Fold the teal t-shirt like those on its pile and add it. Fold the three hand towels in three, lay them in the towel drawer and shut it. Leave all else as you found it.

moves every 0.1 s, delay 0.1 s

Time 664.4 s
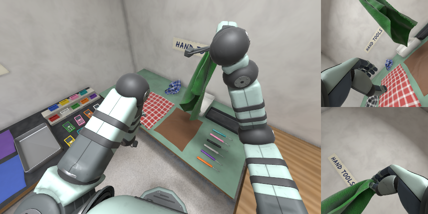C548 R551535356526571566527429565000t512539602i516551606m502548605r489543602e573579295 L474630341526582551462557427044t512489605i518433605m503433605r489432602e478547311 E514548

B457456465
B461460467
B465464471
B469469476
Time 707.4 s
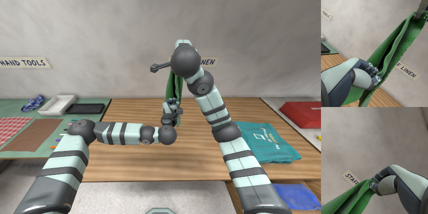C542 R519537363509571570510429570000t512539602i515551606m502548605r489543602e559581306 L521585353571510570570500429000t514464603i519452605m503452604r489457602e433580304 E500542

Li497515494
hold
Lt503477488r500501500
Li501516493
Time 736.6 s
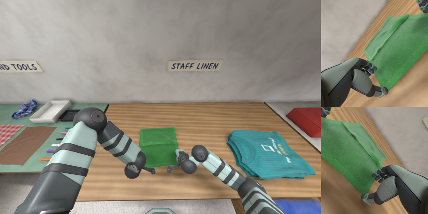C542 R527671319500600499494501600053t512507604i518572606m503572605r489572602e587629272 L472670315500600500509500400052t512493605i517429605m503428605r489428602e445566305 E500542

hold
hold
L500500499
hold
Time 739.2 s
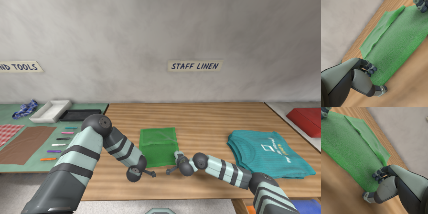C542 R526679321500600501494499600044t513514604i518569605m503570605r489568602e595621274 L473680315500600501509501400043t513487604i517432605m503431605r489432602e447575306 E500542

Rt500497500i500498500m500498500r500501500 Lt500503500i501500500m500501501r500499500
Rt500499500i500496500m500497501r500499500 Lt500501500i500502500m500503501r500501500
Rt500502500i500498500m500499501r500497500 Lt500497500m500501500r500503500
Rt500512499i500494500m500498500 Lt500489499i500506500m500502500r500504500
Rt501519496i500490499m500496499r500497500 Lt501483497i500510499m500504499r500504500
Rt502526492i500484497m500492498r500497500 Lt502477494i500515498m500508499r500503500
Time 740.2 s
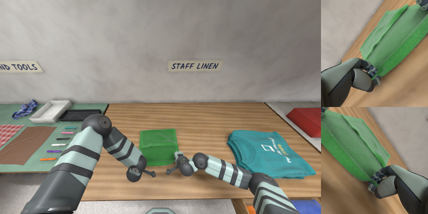C542 R526679321500600501494499600009t515536600i518555604m503559604r489558602e595621274 L473680315500600501509501400009t514464600i518445604m503441603r489442602e446574306 E500542

Rt499494503m500499501r500496500 Lt500506503i500501500r500504500
Ri500500501r500498500 Lt500505502r500502500
Rt499493502i500502501m500500501r500501500 Lt499507502i500499501r500499500
Rt499492502i500501501m500498501 Lt499507502i500499501m500501501
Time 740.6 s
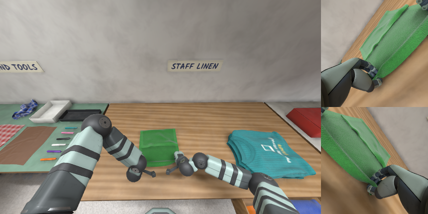C542 R526679321500600501494499600015t513529603i518555605m503558604r489555602e595621274 L473680315500600501509501400015t513471603i518445604m503442604r489445602e446574306 E500542

Rt499493502i500502501 Lt499507501i500498501r500498500
Rt500498500i500499500r500499500 Lt500502501i500501501r500501500
Rt500502500m500501500r500497500 Li500499500m500499500
Rt501508498i500497499m500499499r500495500 Lt501491498i500503499m500501500r500504500
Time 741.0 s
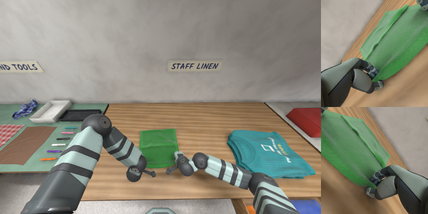C542 R526679321500600501494499600019t513524604i518555605m503557605r489555602e595621275 L473680315500600501509501400020t512476605i518445605m503443605r489445602e446574306 E500542

Rt501512497i500494499m500498500 Lt502484495i500507498m500504499
Rt502517494i500490497m500496499 Lt502477491i500512496m500506498
Rt502521490i499487495m500494498 Lt503478490i499513495m500507498r500502500
Rt502520490i499487495m500494498r500498500 Lt502482491i499512496
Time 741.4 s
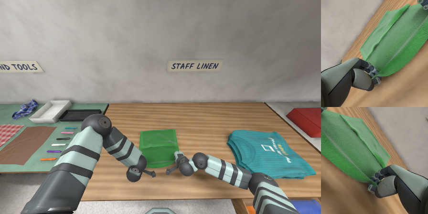C542 R526679321500600501494499600005t514535602i518551604m504554604r489552602e595621274 L473680315500600501509501400004t514464601i518449604m503447603r489448602e446574306 E500542

Rm500495499 Lt502482491i499513496m500504499r500502500
Rr500498500 Lm500504499
R500500499t502518491i500486495m500495499r500498500 Lt503481490i500514495r500502500
Rr500498500 Li500515495m500505499
Rt502519491i500485495m500495499r500498500 Lt503480490
Rt502519490r500498500 Lr500501500
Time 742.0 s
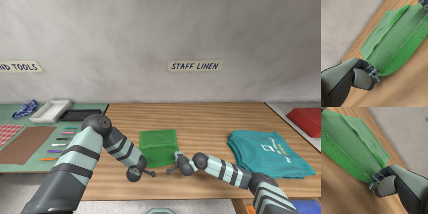C542 R526679321500600501494499600001t514537602i518550605m503551604r489550602e595621274 L473680315500600501509501400001t514464602i518449605m503450603r489451602e446574306 E500542

Rt502520489i499485494m501495498r500497500 Lt502479489i499516494r500502500
Rt502521489i498484494m501494498 Lm501505498
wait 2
Rt503522489r500498499
Ri501484493m500494498
Ri501483493
Rt503522488
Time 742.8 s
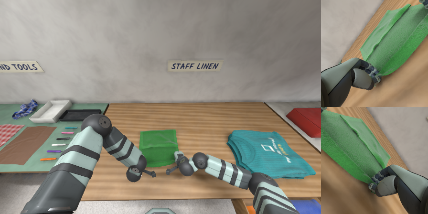C542 R526679321500600501494499600001t513537602i516550605m504550604r489547602e595621274 L473680315500600501509501400001t514464602i518449605m504451603r489453602e446574306 E500542

Rr501498500
hold
Re498490511 Lt502478489
R498501499e497481521
Re496476524 Li499517494
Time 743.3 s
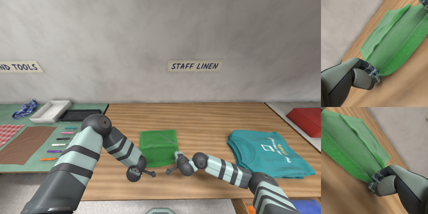C542 R526679321500600501494499600000t515536603i518550605m504549604r490546603e595617279 L472680315500600501509501400001t514463602i518449605m504451603r489453602e446574307 E500542

Re495476523 Lm500505498r500501500
Re493475523
R500501498499500500500e491474523 Li499518493m500506498
R499501498e489473522 Lt502477488r500501500
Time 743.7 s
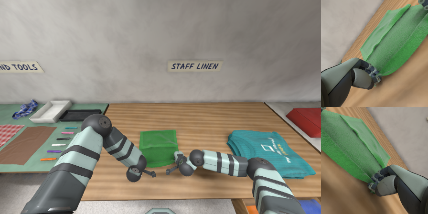C542 R526679321500600501494499600000t515536603i518550605m504549604r490546602e592607288 L473680315500600501509501400001t514464603i518449605m504451604r489454602e446575306 E500542

Re487472522
Re484472521
Re483472520
Re480471519
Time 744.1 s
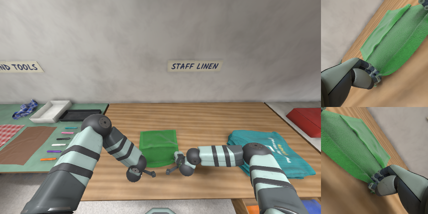C542 R526679321500600501494499600000t515536603i518550605m504549604r490546602e588598295 L473680315500600501509501400001t514464603i518450605m503451604r489455602e446574306 E500542

Re475470518
Re473470517
R499501498e469471514
Re466472512
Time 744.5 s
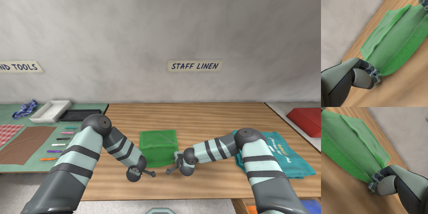C542 R526679321500600501494499600000t515536603i518550605m504549604r490546602e576582303 L473680315500600501509501400001t514464603i518450605m503451604r489455602e446574306 E500542

Re463473510
Re460475508
R500502498e457476504
Re455479501
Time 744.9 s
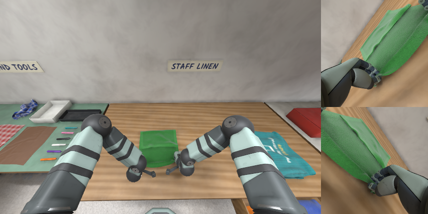C542 R526679321500600501494499600000t515536603i518550605m504549604r490546602e564574306 L473680315500600501509501400001t514464603i518450605m503451604r489455602e447574306 E500542

R500501497e456482498 L500501498
R500497498499501499500e468488497 L499497498
R499493499499502498500e481490497 L499493499
R499491499500503498500e490493498 L499490500500501500500r500501500
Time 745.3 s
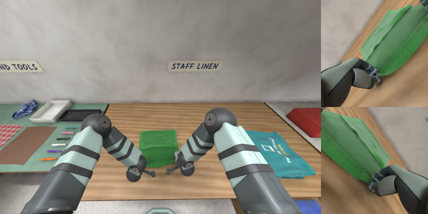C542 R526679321500600501495499600000t515536603i518550605m504549604r490546602e548566305 L473679315500600500509500400001t514464603i518449606m503451604r489455602e447574306 E500542

R499490498e493493498 L500488499
R500490498500502499500e495493498 L499489499
R500489499500502498500e497492498 L499488500
R499486504499502499500 L499485504499500500500
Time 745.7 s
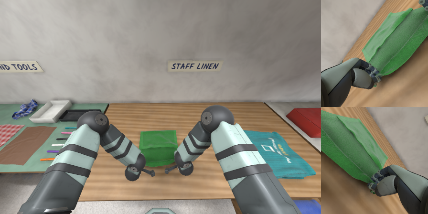C542 R526674320503600500498500600000t515536603i518550605m504549604r490546602e544561304 L472675315500600500508500400001t514464603i518449606m503451604r489456602e445569306 E500542

R499484507 L500482508
R499482508499500500500 L501481509498500500500t502476487
R500482508498500500500 L500480508
R500482508498500500500t502523488 L500480508498500500500
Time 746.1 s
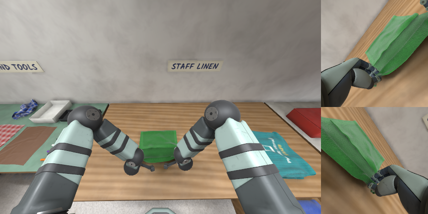C542 R526669323503600499500501600000t515536603i518550605m504549604r490545602e545556303 L472668318500600499508499400001t514464603i518449606m503451604r489456602e442562304 E500542

R500483509 L500481510m500506497
R500486512498500500500 L500484514498501499500
R499488516497500500500m500494498 L499487517498500499500i499519492
R499489517i498482493r500499500 L499489518498500500500
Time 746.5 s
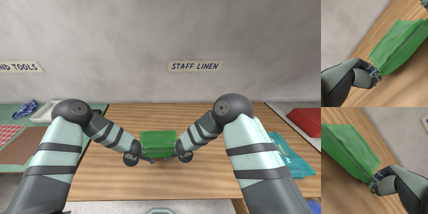C542 R526662328503600496500504600000t515537603i518550605m504549604r490545602e549549301 L472661323500600496508496400001t514464603i518449606m503451604r489456602e437555302 E500542

R500490516498500500500m500493497 L499489518498500500500m501506498
R500489517498500500500 L500488518498500500500i493515493
R500490517498500500500t504524487i502482492r500499500 L500489517498500500500i492514494
R499495516498500500500 L499494517498500500500
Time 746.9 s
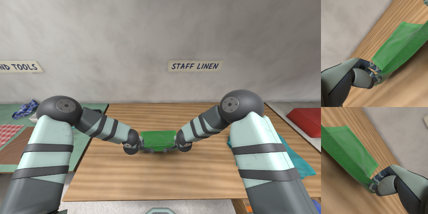C542 R525657335504600493500507600000t512537603i514550605m503549604r490545602e552545299 L471656331501600493508493401000t515463603i524452605m504452604r489456602e434551300 E500542

R500499516498500500500 L499499518498500500500i494516493e495506501
R500501516498500500500 L499502518498500500500
R500501517 L499502518r500501500
R501501517499500500500 L498501517499500500500i500519492
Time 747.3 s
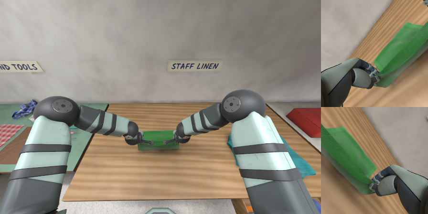C542 R525656342503599489499511599000t512537603i514549605m503549604r490544602e553546300 L471655339501599490508489401000t512462603i516450606m503452604r489456602e432552300 E500542

R501501516498500500500 L498501517498500500500
R501501516 L499501517498500500500
R500502515499500500500 L499503517
R500505513499500500500 L498507515499500500500
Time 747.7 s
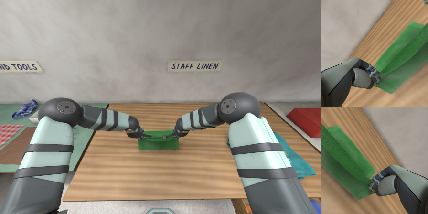C542 R525657351503599487499513599000t512537603i514549605m503549604r490544602e552550301 L471656348502599487507487401000t512462603i517450606m503452604r489457602e434554301 E500542

R500509511499500500500 L498511512
R500510510499499501500 L499512511499500501500
R500511509499499501500 L498513510499500501500
R500511509499499501500 L498513510499500500500
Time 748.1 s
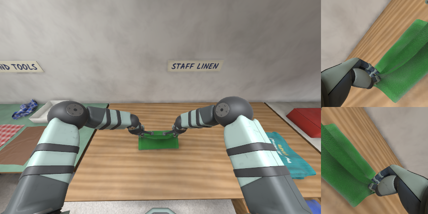C542 R524660355503599485498515599000t512536603i514549605m503549604r490544602e551554303 L471660353501599485507485401000t512462603i517450606m503452604r489457602e436558302 E500542

R500511509499499501500 L499512510499500500500
R500510510499499501500 L498512510499501500500
R500510509499499501500 L498512510
R500510506 L499511507
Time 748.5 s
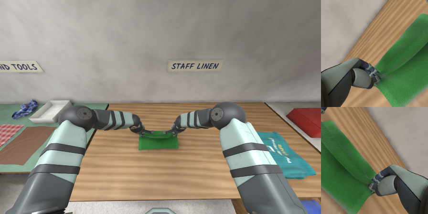C542 R524666360501599483496517598000t512536603i514549605m503549604r490544602e550561304 L470666358501599483506483402000t512462603i517450606m503452604r489457602e438565304 E500542

R500509504 L500510505
R501508504 L499509504
R501508504 L499508503
R500508504 L499508503
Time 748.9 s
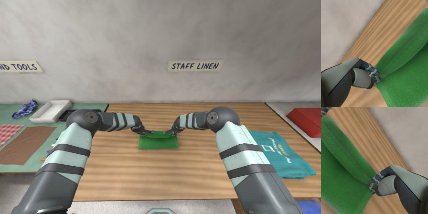C542 R524669363501598483496517598000t512536603i514549605m503549604r490544602e549565305 L470670361501599483506483402000t512462603i517450606m503452604r489457602e440568305 E500542

R500509503 L499508504
R500509503 L500509504
R501508503 L500508503
R501504502 L499504501
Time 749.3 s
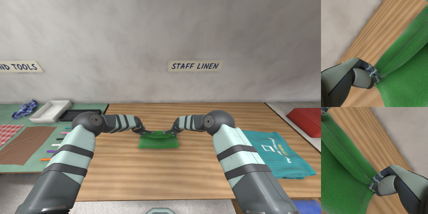C542 R523673365501598483496518598000t512536603i514549605m503549604r490544602e548570305 L470674363501599483506483402000t512462603i517450606m503452604r489457602e441572305 E500542

hold
hold
hold
R501499500502500500500t504523488i503483493 L500500500501500500500t504478489i499518493
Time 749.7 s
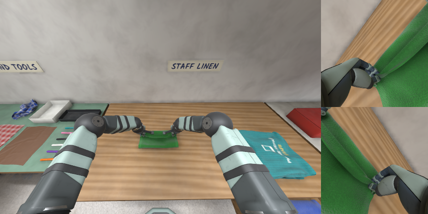C542 R523675365501598483496517598000t512536603i514549605m503549604r490544602e548571305 L470675363501599483506483402000t512462603i517450606m503452604r489457602e442573305 E500542

R501499501503500500500t502513494i503488496m501496499r500502500 L500500501502500500500t502488494i500512495m501504499r500497500
R501499501503501500500t500499500i501496499m501499501r500505500 L500500501503500501500t501501500i501504499m500500501r500494500
R500499501503500500500t497493501i499500500m500501501r500506500 L500499501504499501500t501508501i502501499m500499501
R500500501503500500500t497490501i499503499m500504500r500507500 L500499501504500500500t500511502i500498500m500496501r500494500
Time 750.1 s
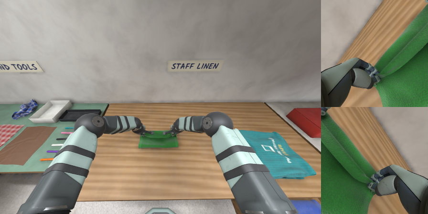C542 R524674366501599486496514599001t515535603i518549606m504548605r490546602e548571305 L469675364501599486506486401000t513464603i518450606m503452604r489454602e442574305 E500542

R500500501503500501500t498493501i500501499m500502500r500502500 L500499501503500500500i500500499m501498500r500498500
R499500501504500501500t499492501i500504500m500504500r500504500 L500499501503500500500t500508501i499497500m501496500r500496500
R500500501504500500500t500497500i500502500m500502500r500502500 L501500501503500500500t500502500i500499500m500499500r500498500
R500500501503500500500t500496500i500505500m500505500r500505500 L500500501503500500500t500503500i500496500m500496500r500495500
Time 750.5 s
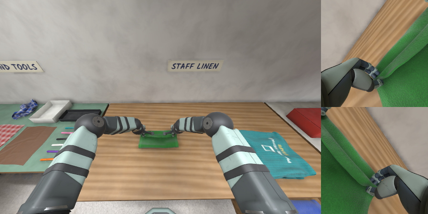C542 R524675368500600491496509599013t512526605i518552605m504552605r490551602e549572305 L469675365501600491507491401013t513474605i518449605m504448605r489449602e442574305 E500542

R500499501503500500500t501500500i500501500m500501500r500502500 L500500501504500500500t500500499i500498500m500499500r500498500
R500499504505500500500t500498500i500503500m500503500r500503500 L500499504505500500500t500503500i500496500m500496500r500496500
R499499507507500500500 L500499506506500500500t500501500i500499500m500499500r500499500
R499499508507500501500t500498500i500502500m500502500r500503500 L500499508507500501500t500502500i500497500m500497500r500497500
